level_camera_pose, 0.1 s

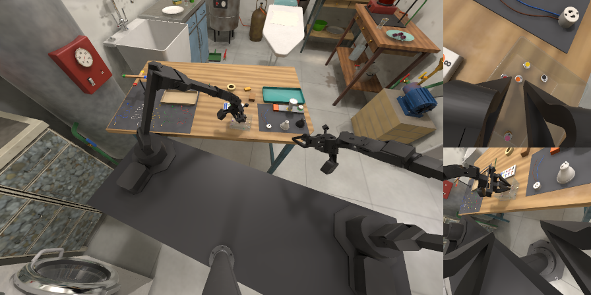R 324 510 349, -53 65 55, 85 43 31, 66. L 129 663 596, 44 89 8, 17 0 -99, 19. Camera 691, 0 85 52, 100 0 0
R581628337447565555585543531066 L532666399544589508517500401019

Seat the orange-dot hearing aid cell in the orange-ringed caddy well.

L534667399544589508517500401019
